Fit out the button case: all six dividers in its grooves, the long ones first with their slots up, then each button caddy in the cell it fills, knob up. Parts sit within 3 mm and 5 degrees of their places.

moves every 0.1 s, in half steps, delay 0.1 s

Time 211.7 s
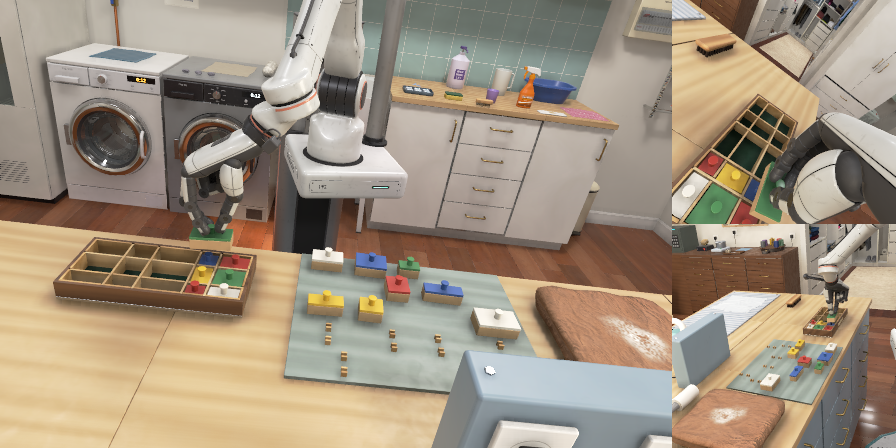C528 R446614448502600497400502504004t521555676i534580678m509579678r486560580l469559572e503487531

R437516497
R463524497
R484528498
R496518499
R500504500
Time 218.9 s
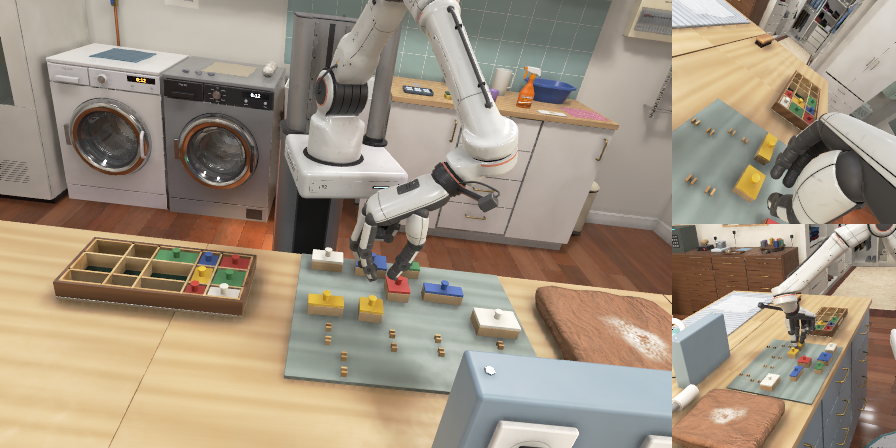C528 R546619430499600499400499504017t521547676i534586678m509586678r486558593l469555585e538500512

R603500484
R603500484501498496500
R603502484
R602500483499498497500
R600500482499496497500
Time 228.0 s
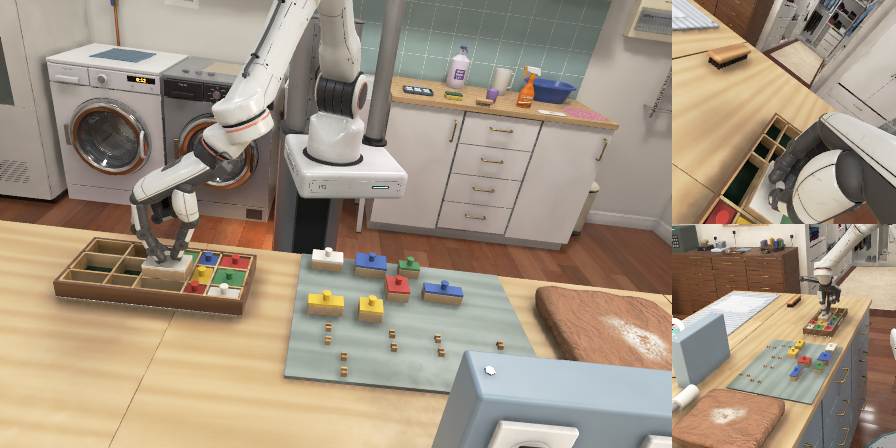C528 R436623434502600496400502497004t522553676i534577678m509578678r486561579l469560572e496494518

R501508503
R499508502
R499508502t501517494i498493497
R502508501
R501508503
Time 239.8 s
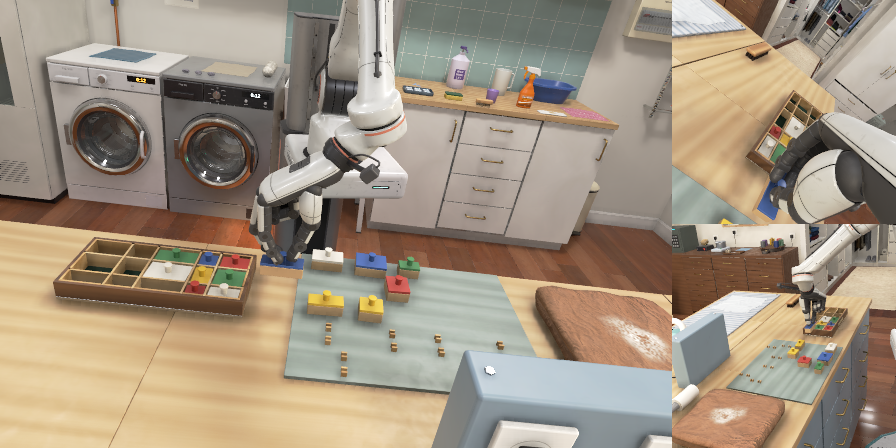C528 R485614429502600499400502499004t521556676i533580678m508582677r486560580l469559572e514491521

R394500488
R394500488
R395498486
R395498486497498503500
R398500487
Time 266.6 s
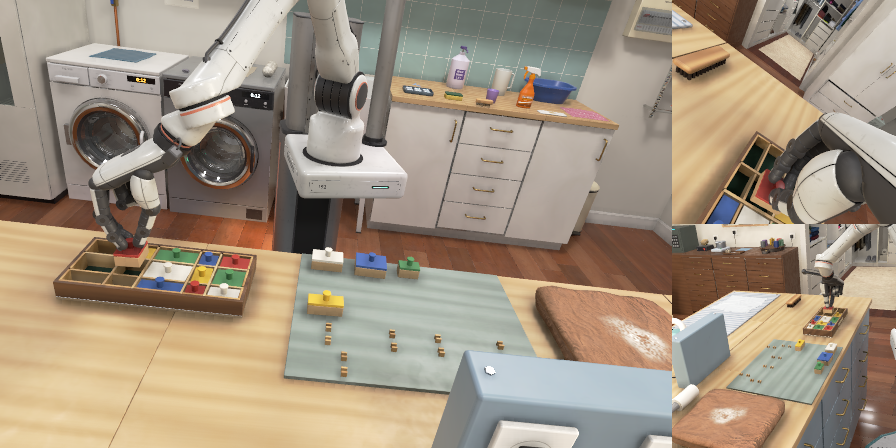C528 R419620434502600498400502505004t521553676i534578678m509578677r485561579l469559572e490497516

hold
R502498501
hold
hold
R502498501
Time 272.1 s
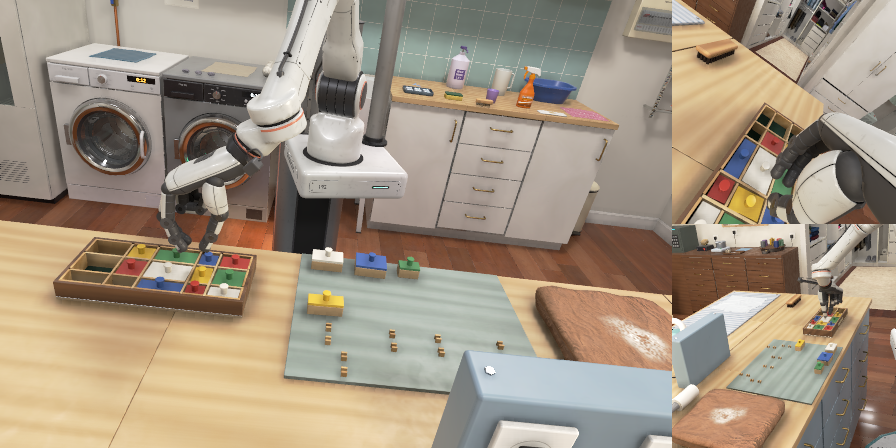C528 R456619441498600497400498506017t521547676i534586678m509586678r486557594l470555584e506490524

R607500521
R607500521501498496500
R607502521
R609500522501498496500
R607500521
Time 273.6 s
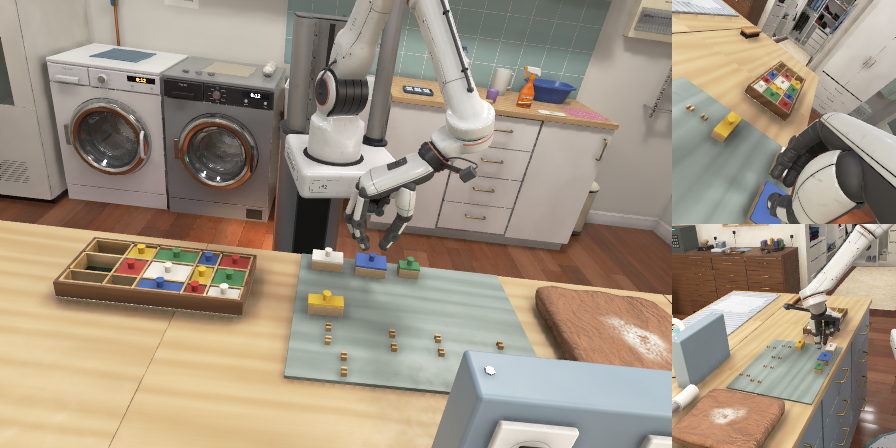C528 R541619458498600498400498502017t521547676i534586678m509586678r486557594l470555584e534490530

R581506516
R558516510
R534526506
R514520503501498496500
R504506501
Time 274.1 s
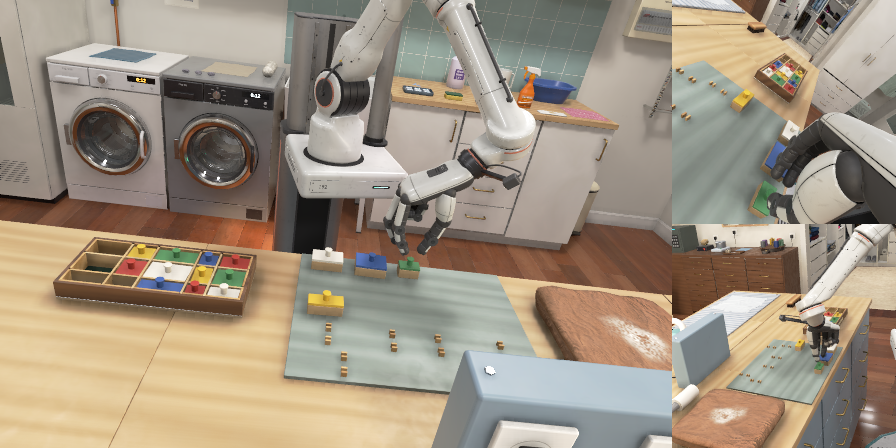C528 R557624461499600499400499502017t521547676i534586678m509586678r486557594l470555584e541493527

hold
hold
hold
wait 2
R496500501
hold
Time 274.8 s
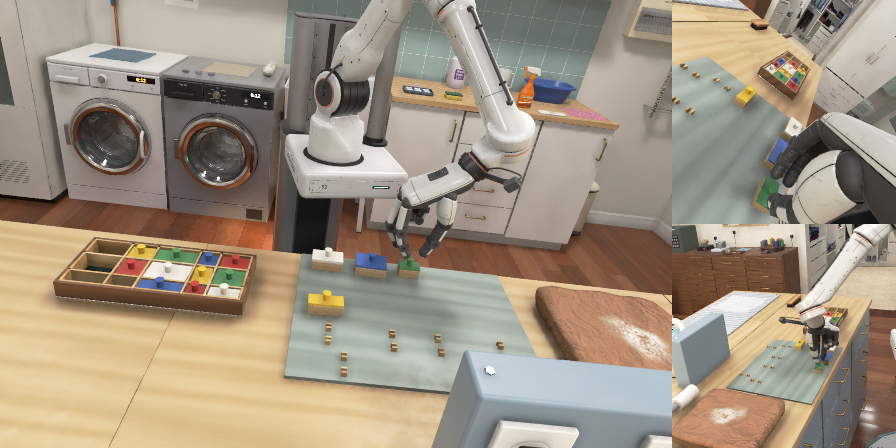C528 R558624461500600499400500501017t521547676i534586678m509586678r486557594l470555584e541493527

hold
hold
R497504503
R497510503
R497518503
R497520501
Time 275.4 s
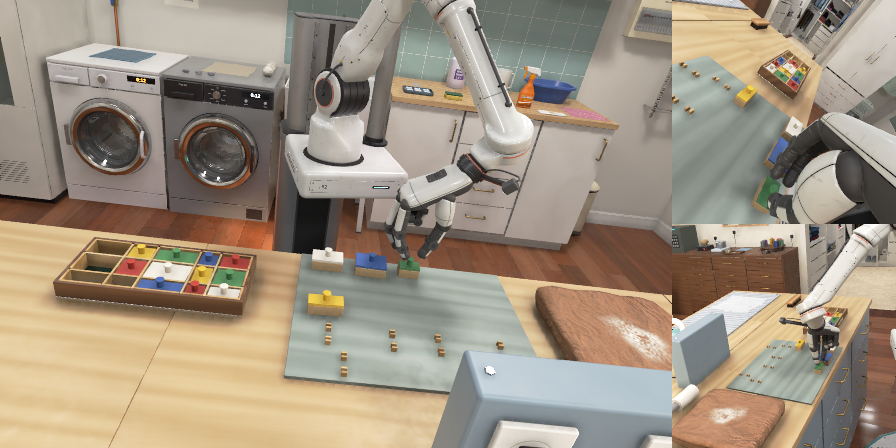C528 R557626461500600499400500501017t521547676i534586678m509586678r486557594l470555584e542493526

R497518501
R497514501
hold
hold
hold
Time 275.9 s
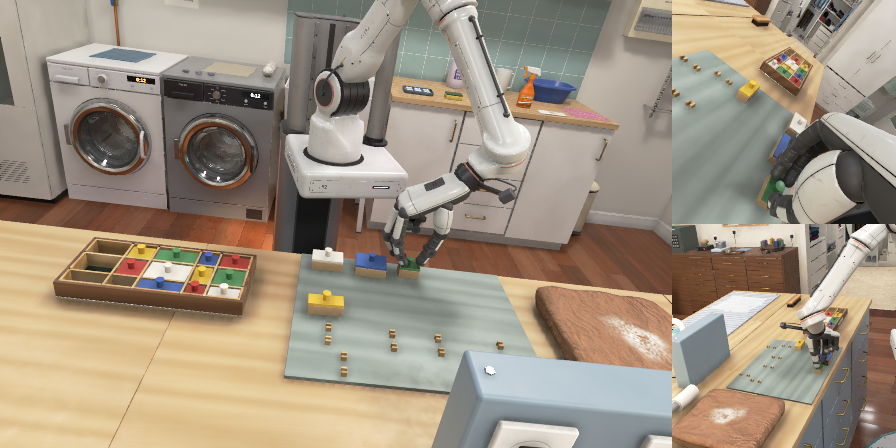C528 R557630461500600499400500501017t521547676i534585678m509586678r486557594l470555584e543495525

Rt500504500i500495500m500495500
hold
Ri500495500m500495500
R499502502t500499500i500494500m500495500
Rm500495500
Ri500493500m500495500
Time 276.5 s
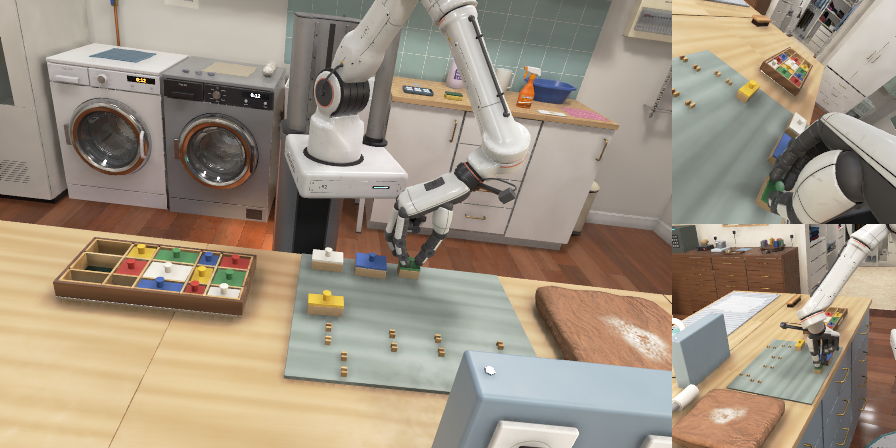C528 R557629462500600499400500501009t521548677i534579679m509578678r486557594l470555584e543495525

Rt500502500i500498499m500500499
Rt501509498i499497499m500498499r500500498l500500499
R500502500501500498500t501516495i498495497m499496497r500500496l501500496
R497502501t502519494i498492497m499493497r500500496
R497492501r500500496l501501496
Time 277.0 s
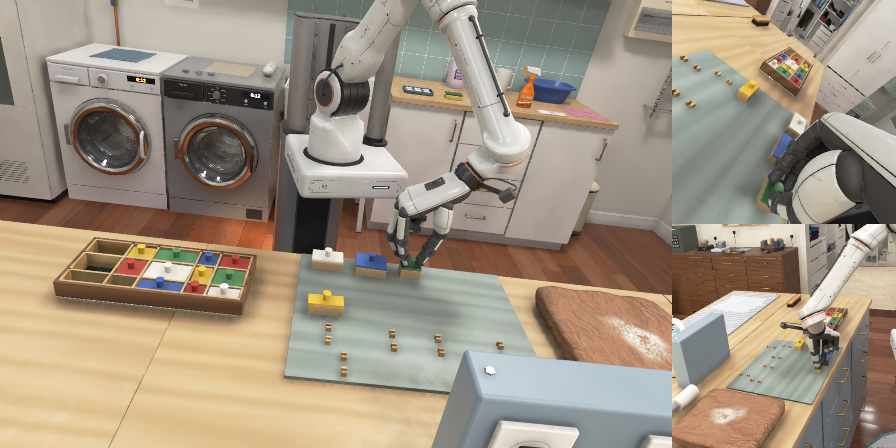C528 R558629461500600499400500501005t521551676i534577678m508576677r486557590l470556581e543495525

R497472501i498491497m500493497r500500496l501501496
R490448499i497490496r500501496
R476430496r500501496l500501497
R451438489r500501496l500501497
R420462480
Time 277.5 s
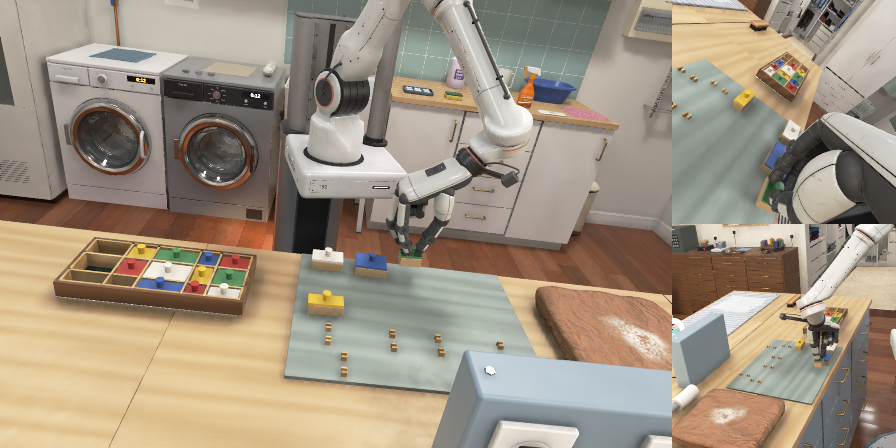C528 R552616460501600499400501501004t521551676i534577678m509576677r486558584l470557576e535489531

R399482473r500501496l500501497
R393494473
R393498473
R392500474r499502498l500501499
R393498473
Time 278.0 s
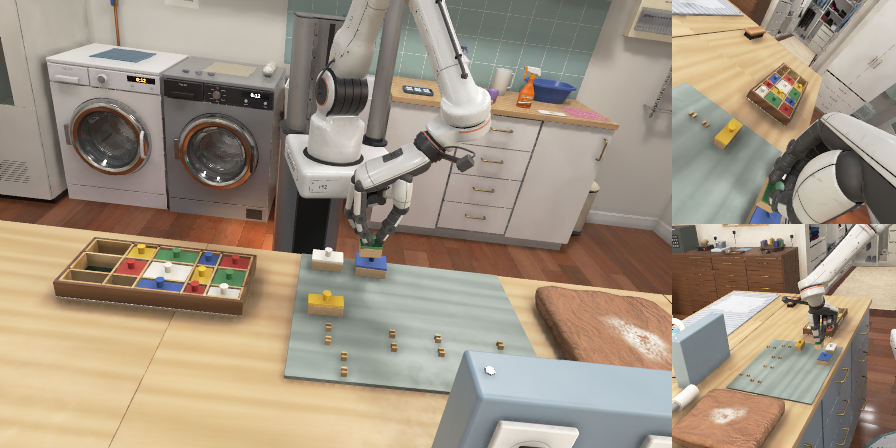C528 R524614452502600500400502501004t521551676i534577678m509576677r486559580l469559573e525487533

R393498473
R391500472497500503500
R391500472
R393500473
R393500473
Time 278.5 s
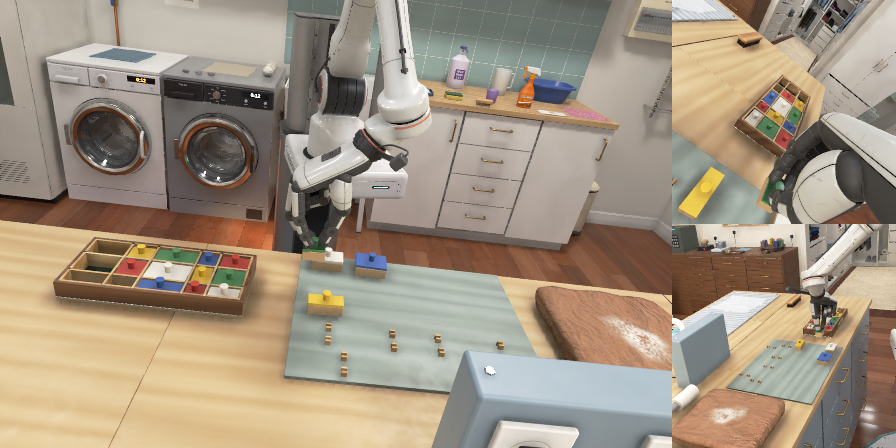C528 R498614445502600499400502501004t521551676i534577678m509576677r486560580l469559572e517487530

R393498473
R395498473
R395500473
R393500473
R393498473
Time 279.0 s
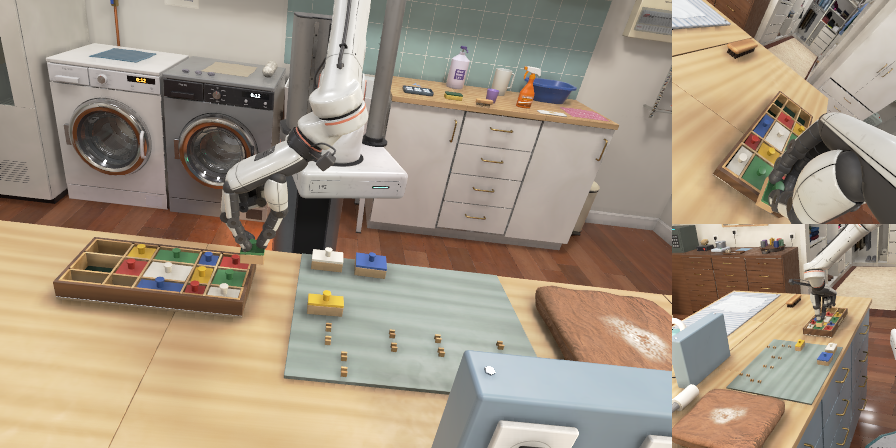C528 R469614437502600499400502501004t521551676i534577678m509576677r486560580l469559572e508489524

R393498473
R394500471497500501500
R394500471
R395500473497502503500
R397498474
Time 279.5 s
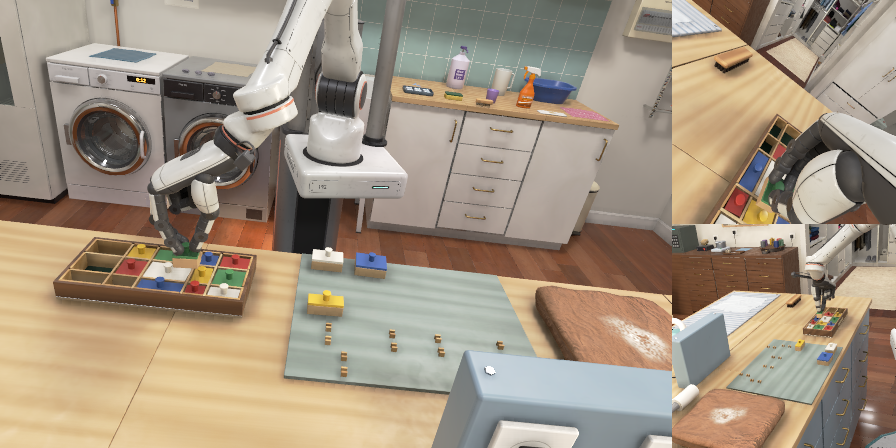C528 R437615428502600499400502501004t521551676i534577678m509576677r486560580l469559572e498495516

R409502476497500503500
R424510480
R445520487
R470526494
R490522499
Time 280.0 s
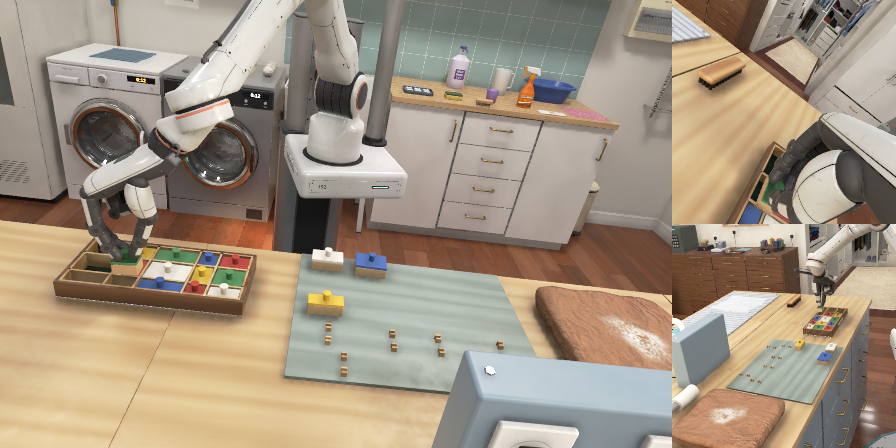C528 R420618423502600499400502501004t521551676i534577678m509576677r486560580l469559572e489501510

R499510497
R502502501
hold
hold
hold
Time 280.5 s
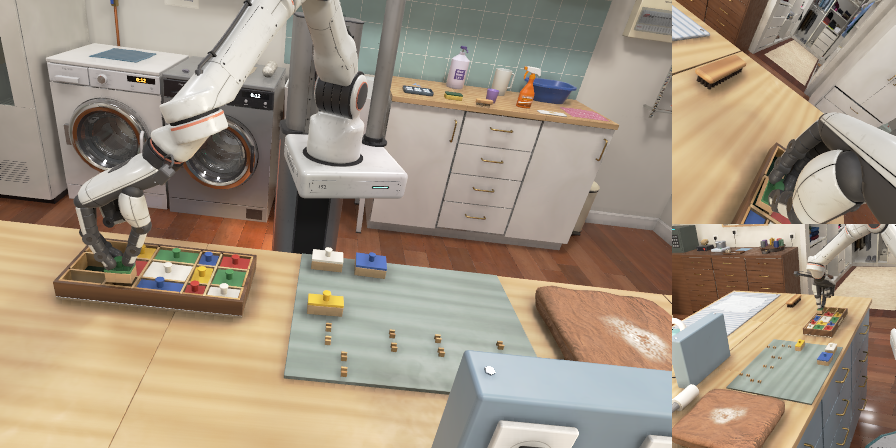C528 R419620422501600498400501501004t521551676i534577678m509576677r486560580l469559572e489502509

hold
R503498503
hold
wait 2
R501498503499502502500
R502500501499506502500
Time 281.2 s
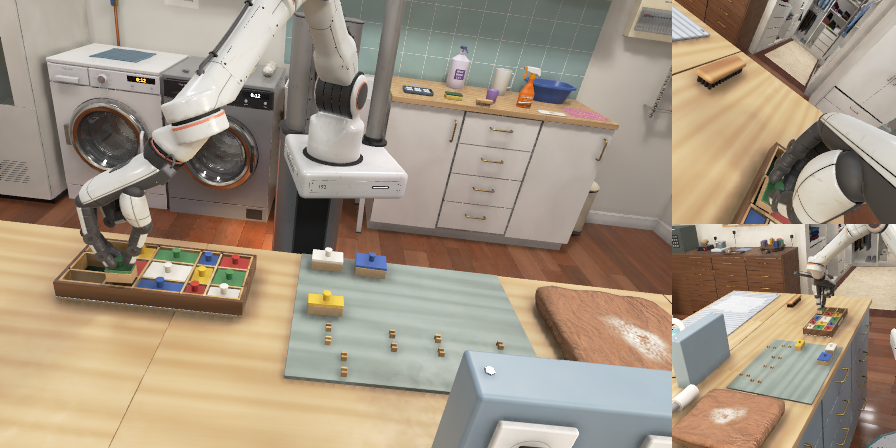C528 R419620423500600497400500502004t521551676i534577678m509576677r486560580l469559572e489502509

R502504501499508502500
R500508500
R499508502
R501508503
R501508503
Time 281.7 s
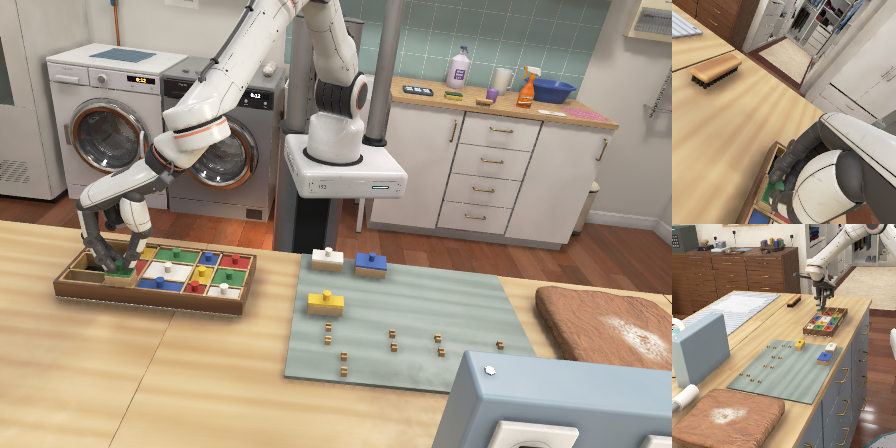C528 R419623422500600497400500505004t521551676i534577678m509576677r486560580l469559572e489503507

R501508503
R501508503m500495498r500501499
R501508503
R501506503
R501506503
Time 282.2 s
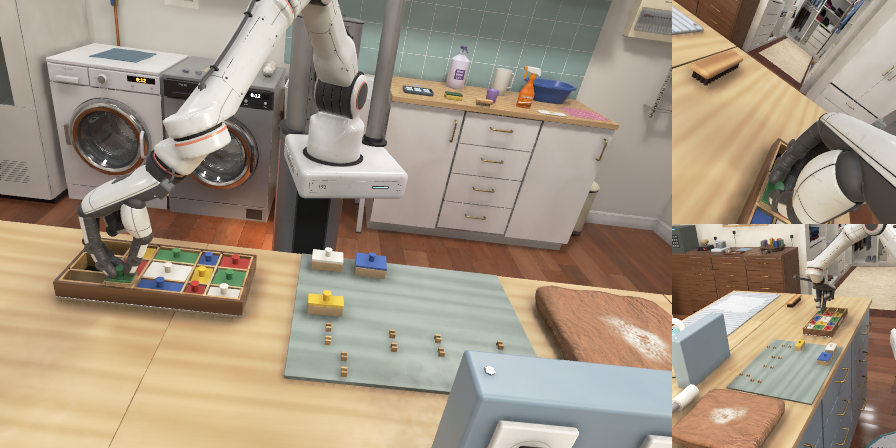C528 R419625422499600497400500505004t521551676i534578678m509576677r486561579l469559572e488504506

R501508503
R501508503
R501508503
R501508503
R501508503
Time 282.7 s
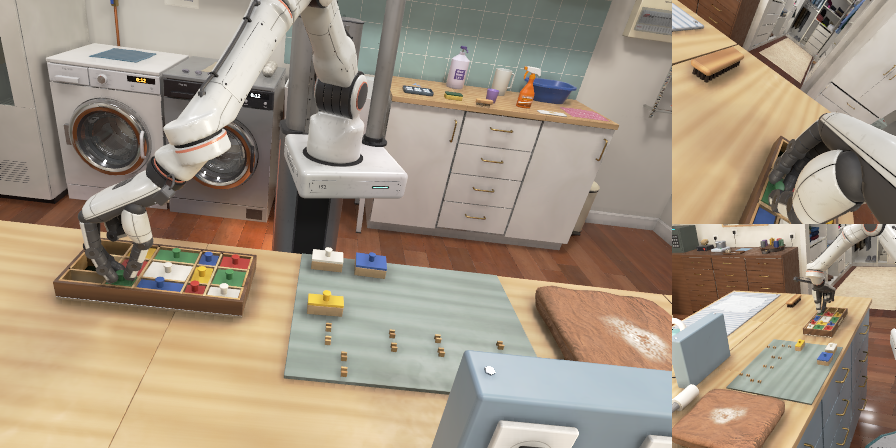C528 R419628422499600497400499505004t521551676i534577678m509576677r486561579l469559572e488505505

R501498503
hold
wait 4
Rt502515496i498491497
Rt501507498i499496499m500498499
Rt500499500i500501500m500501500
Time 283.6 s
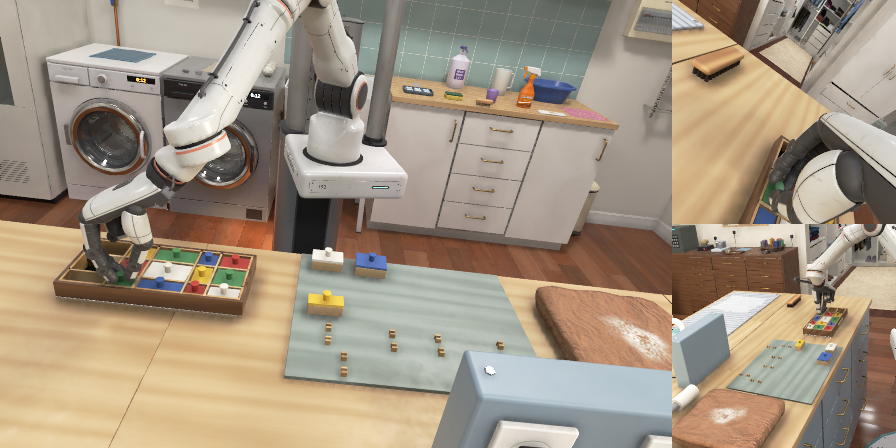C528 R419628422499600497400500505005t521551676i534578678m509576677r486561579l469559572e488505505

hold
Rt500499500i500502500m500502500
Rt500498500i500502500m500502500
Rt500496500i500504500m500504500
Ri500505500m500504500
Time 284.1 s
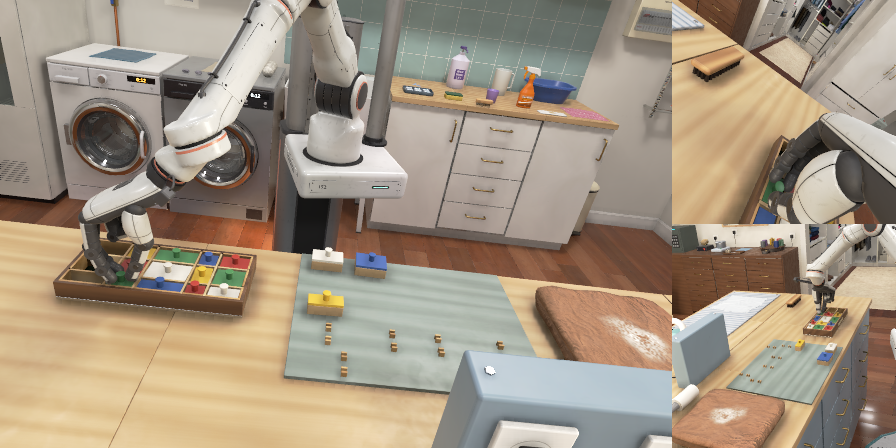C528 R419628422499600497400500505012t521547676i534581678m509580677r486561579l469559572e488505505

Rt500498500
Rt500501500i500503500
Rt500503500
R503482503
R509462505
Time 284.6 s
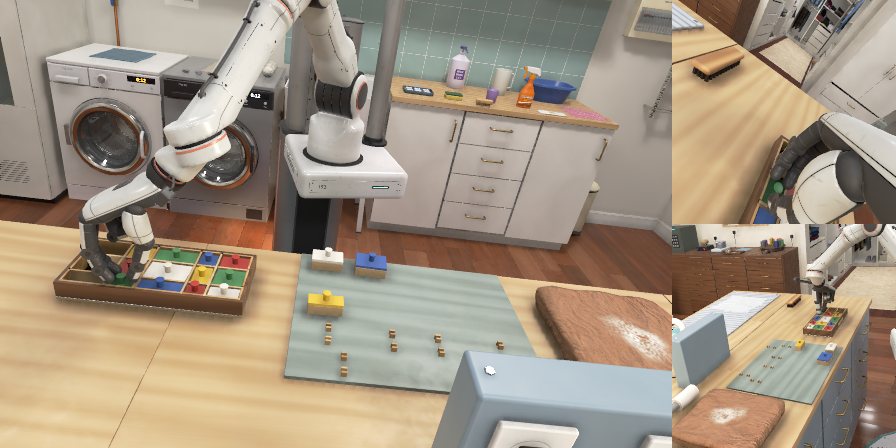C528 R419627422499600497400500505014t521548676i534584678m509582677r486561579l469559572e488505506

R531456513i500502500m500503500r500500504l501498504
R561464526t500499500i500501500r500498505l500498504
R583478536502498501500r501497510l500497508
R596490540m500501500r500498508l500499505
R600498542l501500504
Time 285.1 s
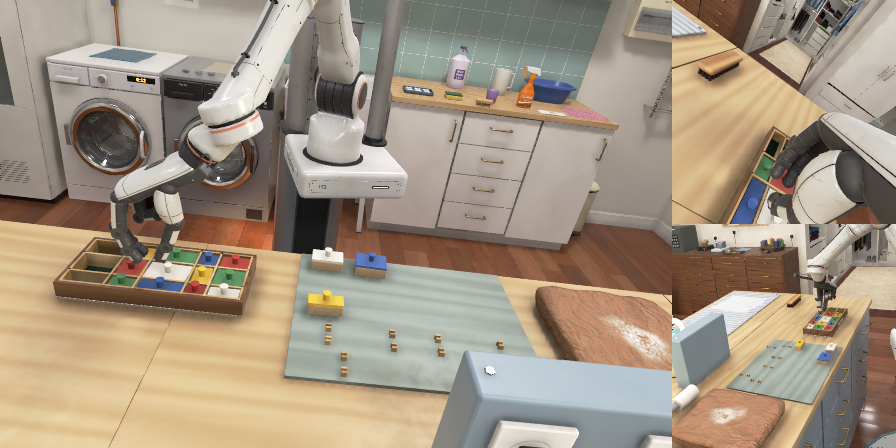C528 R436619429499600497400499504016t521547676i534586678m509585677r487558589l469556580e497496515

R600500542r499500503l501500502
R600500542501498496500r500500503l501500502
R598498541503498497500l500500502
R598498541r500499502l500500502
R600500542
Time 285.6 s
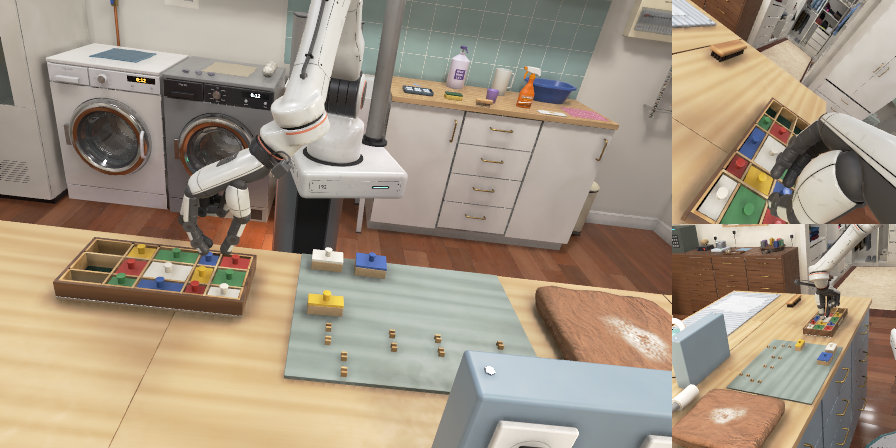C528 R463619441498600497400498504017t521548676i534586678m509585677r486557593l469556583e508489524

R600500542501498496500l501499501
R598500541l501499501
R598500541503498497500
R598500541
R596500540
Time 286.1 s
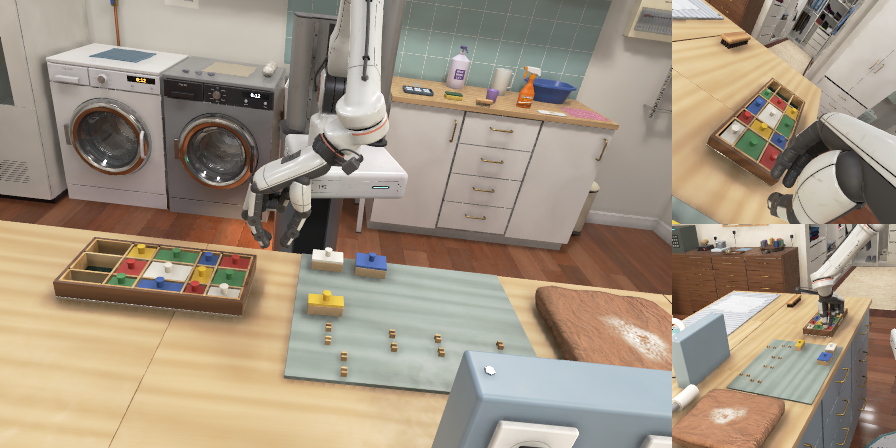C528 R492619453498600498400498502017t521548676i534586678m509585677r486557594l470555584e516486533

R596500540
R587502537503498497500
R576506531
R556516522
R535524515
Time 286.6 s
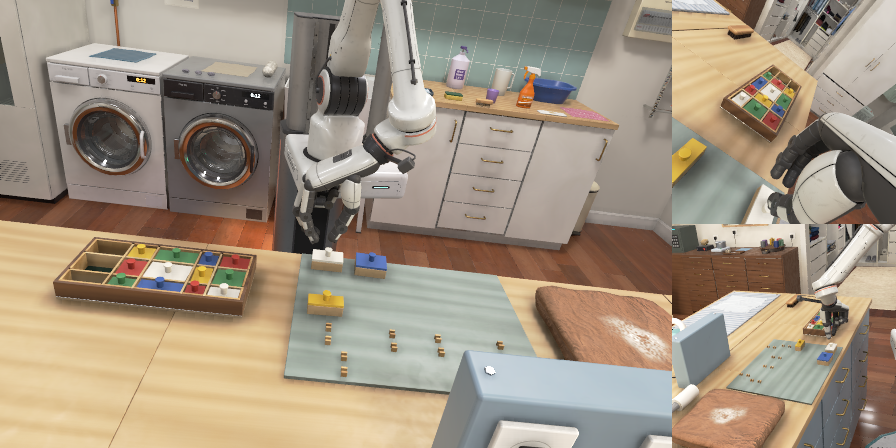C528 R511621461498600498400498501017t521547676i534586678m509585677r486557594l470555584e521485536

R516520508
hold
R499502502
hold
hold
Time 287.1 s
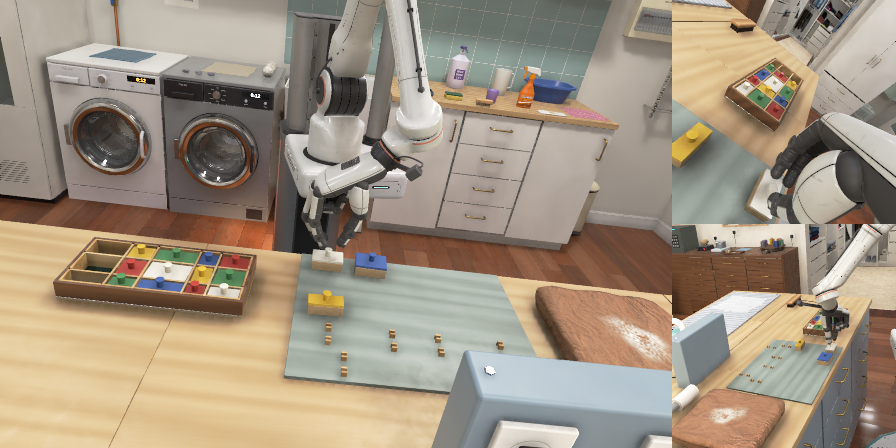C528 R514624462500600499400500501017t521547676i534586678m509585677r486557594l470555584e522486535

hold
R498498499
hold
R498500499
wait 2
R497504501
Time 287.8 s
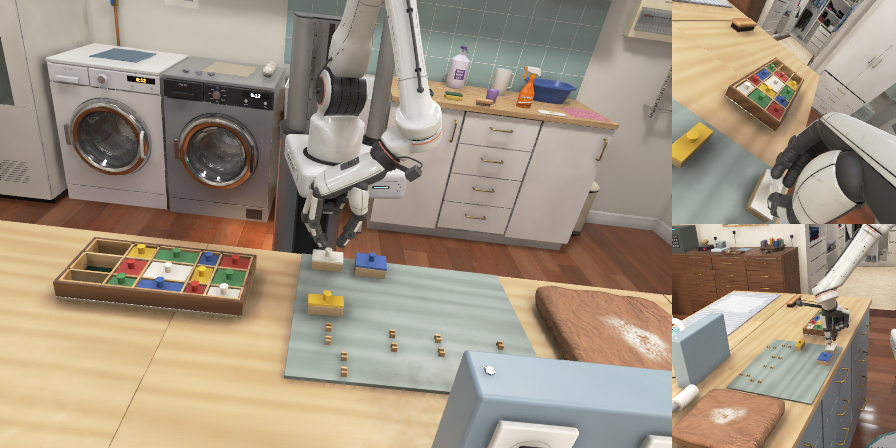C528 R513624462500600499400500501017t521547676i534586678m509585677r486557594l470555584e522486534

R497512503
R497518503
R497520501
R497518501
R499514502
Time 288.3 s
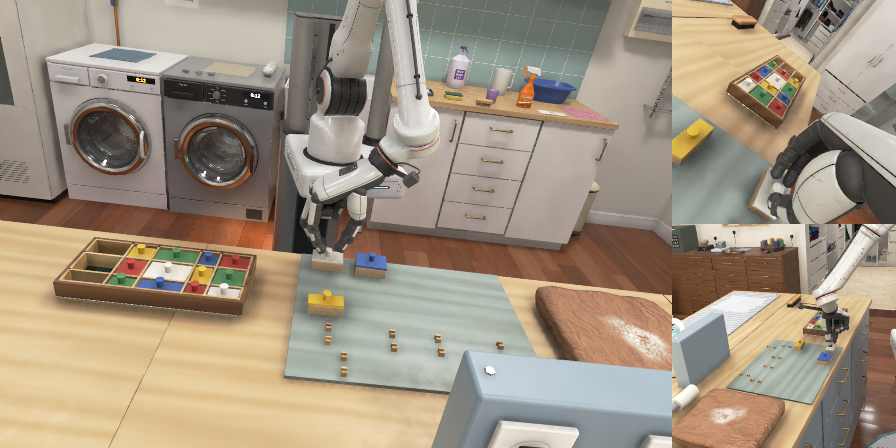C528 R513629462500600499400500501017t521547676i534586678m509585677r486557594l470555584e523487531

R499506502
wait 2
R499502502t501500500
R499504502
R499498502
Rt501499501
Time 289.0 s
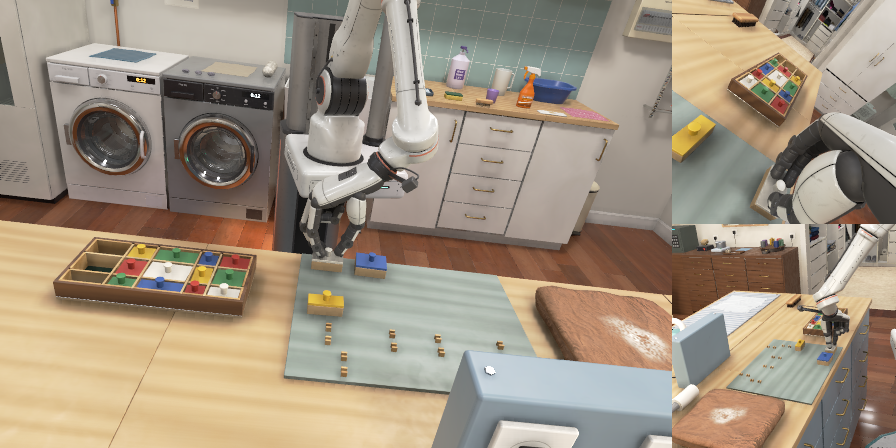C528 R513629462500600499400500501016t521548676i534586678m509585677r486557594l470555584e524487531

R498500499
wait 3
Rt500503499i500498500m500499500
Rt500506500i500495500m500496500
hold
Ri500495500m500496500
R499500502t500506500i500495500m500501500
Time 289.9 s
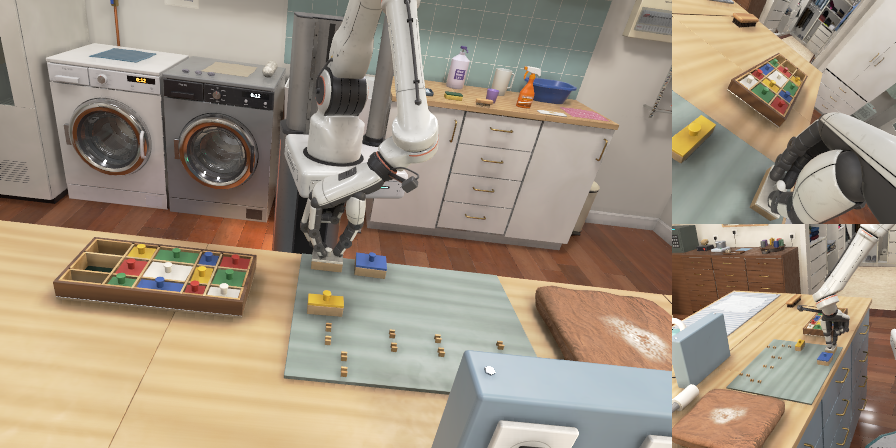C528 R513629462500600499400500501009t521551677i534581678m509583678r486557594l470555584e524487531

Rt500507500i500499500
Rt500505498i499498499m500497499
Rt501510496i498495498m500492498r500501497l500501497
Rt502515494i498491497m499489496r500500496l501501496
Rt502517494i498491497r500500496
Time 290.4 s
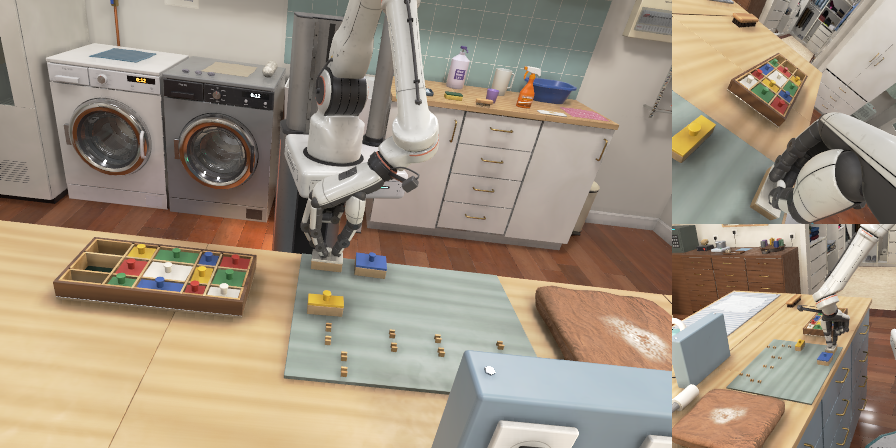C528 R513629462500600499400500501005t521554677i534579678m509582678r486557591l470556582e524487531

Rt502518494i498491497m499491496r500500496l501501496
Rr500500496
Rm500491496r500501496l501501497
Rr500501496l500501497
hold
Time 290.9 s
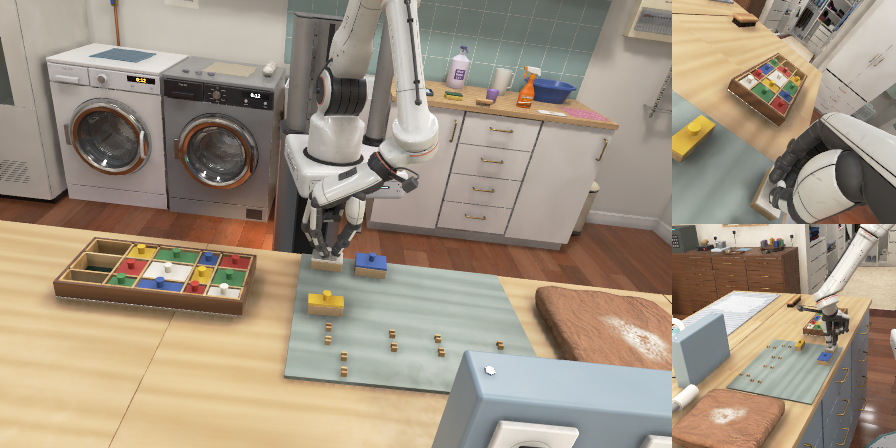C528 R513629462500600499400500501004t521555677i533579678m509581678r486557586l470557577e524487530

Rt501517494r500501496l500501497
R497498501
R497484501r499501497l500501497
R497466501
R491444501r499502498
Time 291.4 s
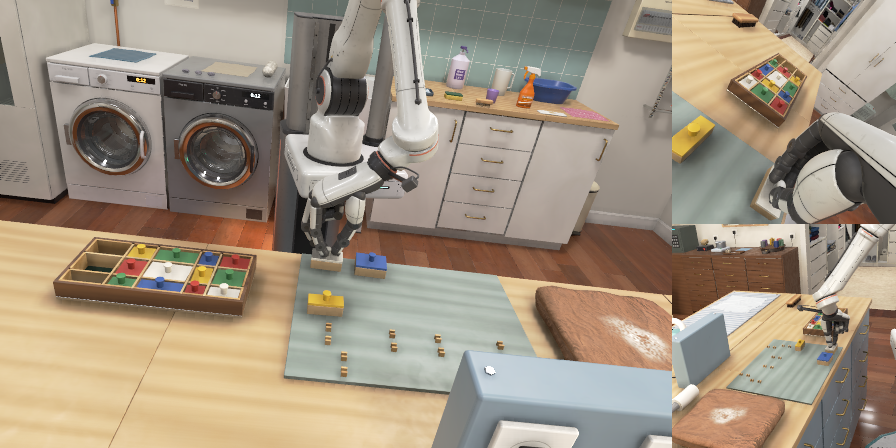C528 R513626462500600499400500501004t521555677i533579678m509581678r486558581l469559573e523486533

R479434499
R449446495
R417464490
R400484488500500500500
R396494488
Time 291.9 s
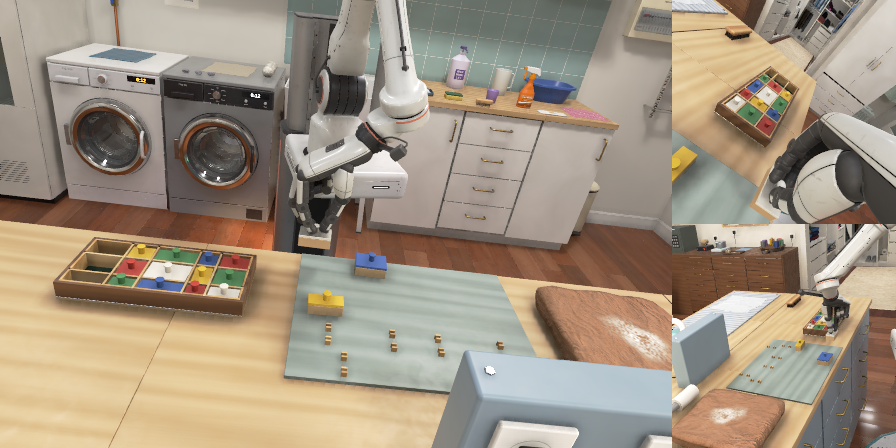C528 R500614460501600499400501501004t521555677i533579678m509581678r485560580l469559572e516483543

R397500491
R398500489497500501500
R398500489
R396500488
R396500488
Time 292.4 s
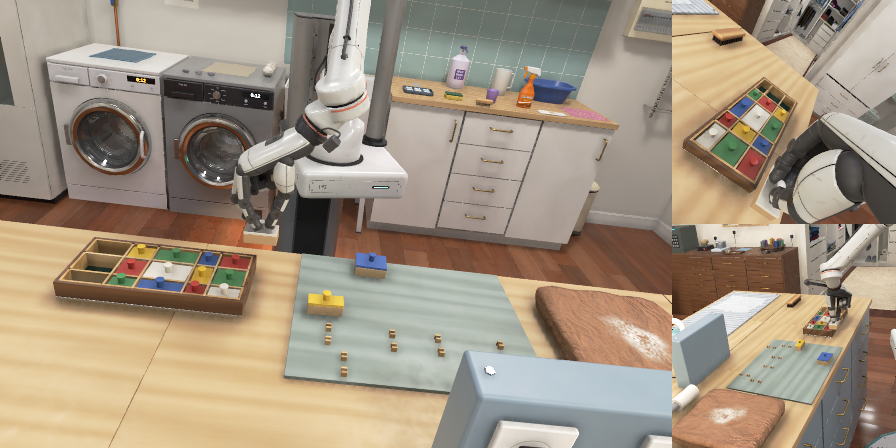C528 R472614457502600499400502501004t521555676i533579678m509581678r485560580l469559572e510483541

R396500488
R396500488
R398500489
R398498489
R398498489497502503500
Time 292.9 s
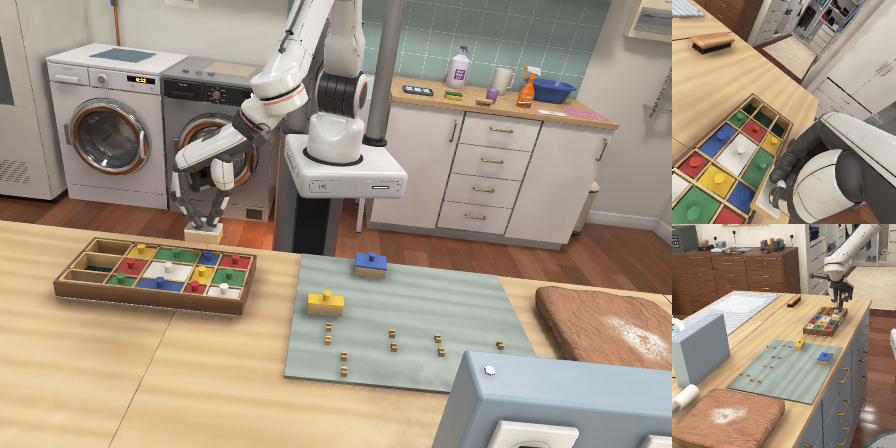C528 R443614453502600499400502501004t521555676i533579678m509581678r485560580l469559572e502486534

R398500487
R397500487
R400500488
R408502491
R422508493
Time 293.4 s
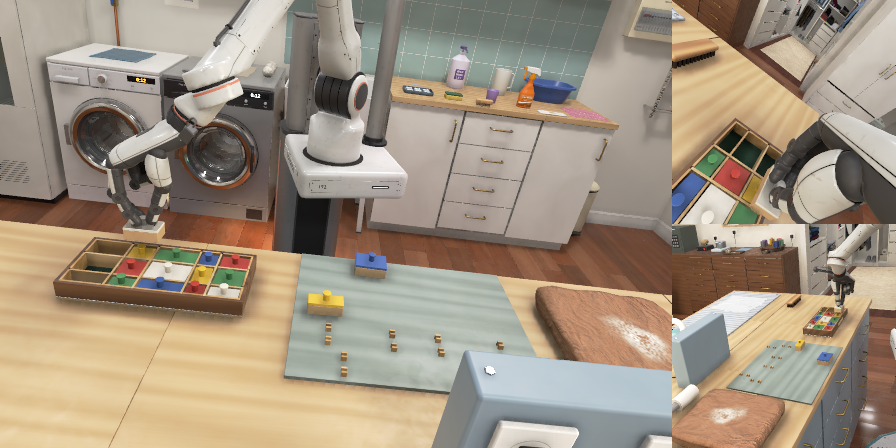C528 R416614449502600499400502501004t521555676i533579678m509581678r485560580l469559572e491491526

R436516494
R462524495
R484528498
R497518501
hold
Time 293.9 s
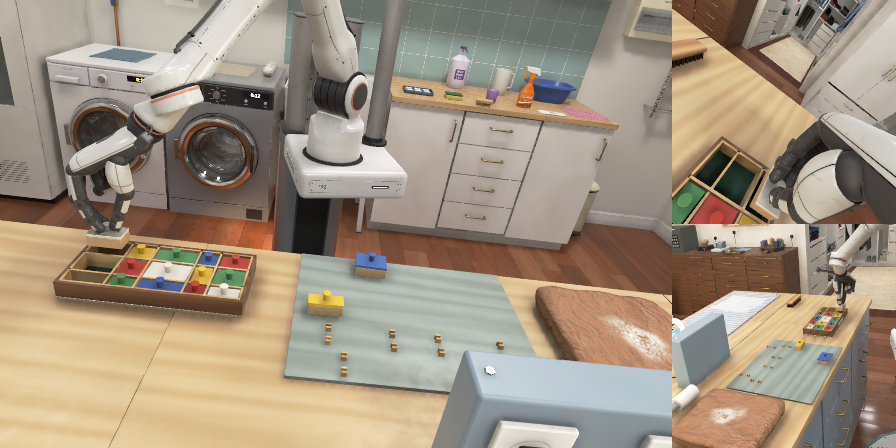C528 R404620448502600498400502501004t521555676i533579678m509581678r485560580l469559572e485495522

R502498501
hold
hold
hold
Rt500516495m499490496r500502499
R503498503
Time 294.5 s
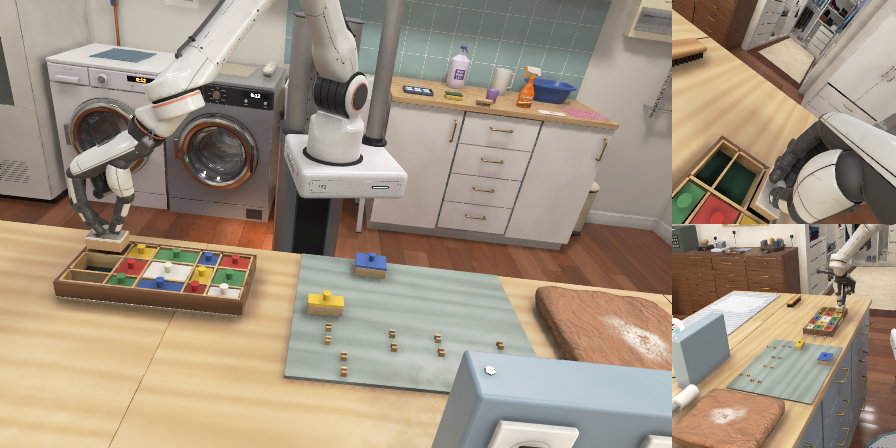C528 R404620447501600498400501501004t521555677i533579678m509581678r486560580l469559572e485495522

hold
R502498501
hold
hold
R502498501500498500500
R502500501499496497500
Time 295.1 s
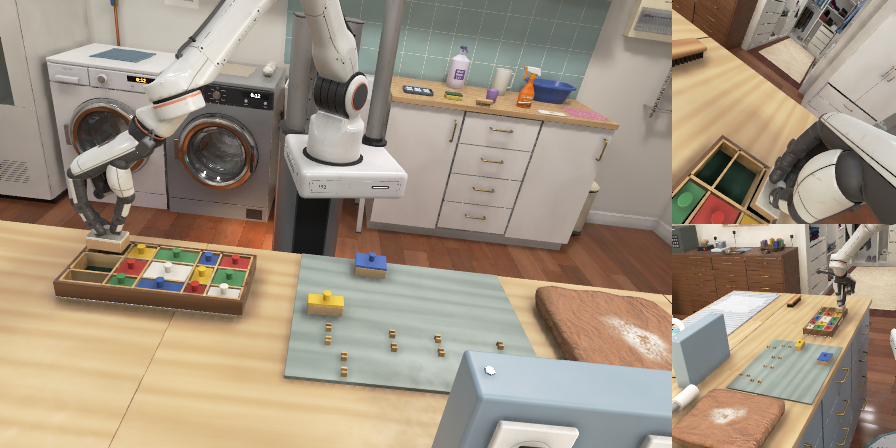C528 R404620447501600498400501501004t521554677i533578678m508581678r486561579l469559572e485495522

R499504502499496496500
R499506502
R502508501
R504508501
R501508503
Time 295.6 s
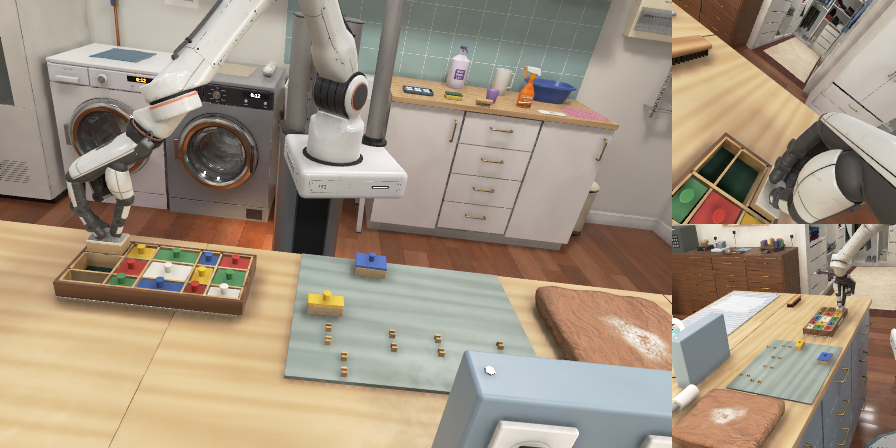C528 R404623447503600498400503499004t521554677i533578678m508581678r486561579l469559572e484496521

R501508503
R501508503
R502508501
R502508501
R502508501
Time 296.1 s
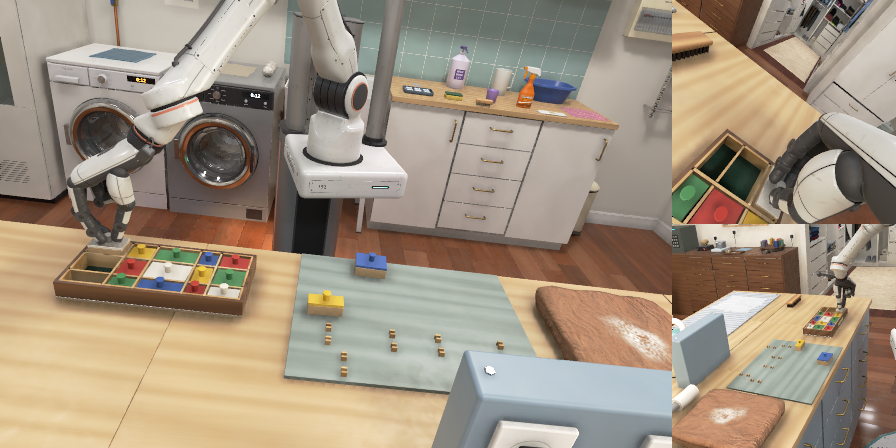C528 R404625447503600498400503499004t521554677i533578678m508581678r486561579l469559572e483497520

R502508501
R501508503
R501508503
R501508503
R502508501
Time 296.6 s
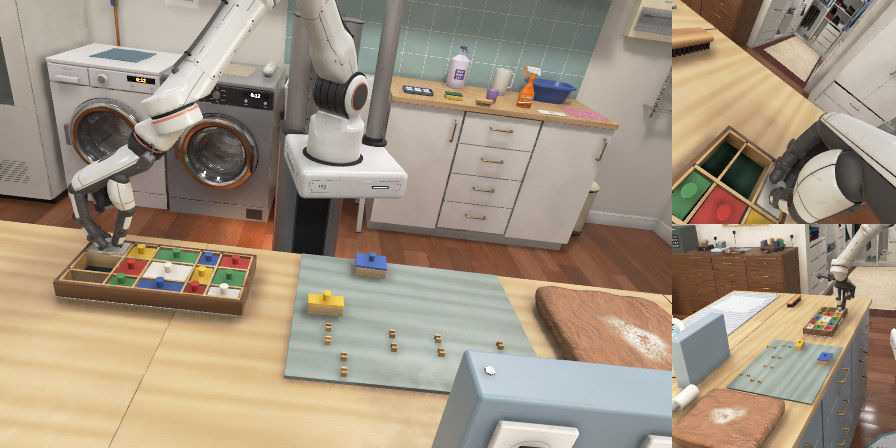C528 R404628447503600498400503499004t521554677i533578678m508581678r486561579l469559572e482498519

R502508501
R502506501
R501498503
hold
hold
hold
